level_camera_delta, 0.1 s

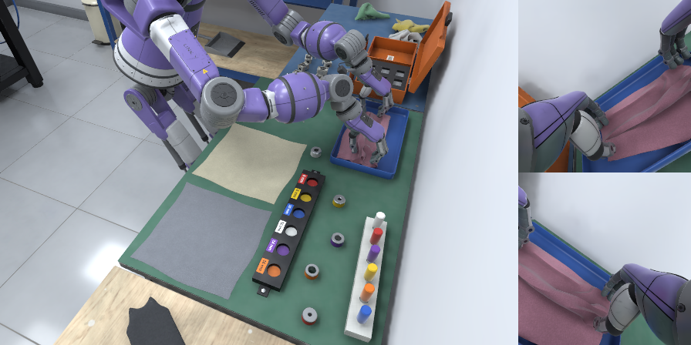R 297 696 732, 3 100 -1, 92 -4 -39, 40, tips 15 20 124, 21 74 125, 4 74 125, -12 74 122. L 359 697 922, 3 100 -1, -92 3 39, 34, tips 15 -23 124, 21 -71 125, 4 -71 125, -13 -69 122. Base. Camera 731, 0 73 68, 100 0 0

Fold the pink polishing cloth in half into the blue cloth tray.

R503491502500500500508t500495500i500503500m500503500r500505500 L505491494500500500506t500503500i500497500m500497500r500494500 B500500500
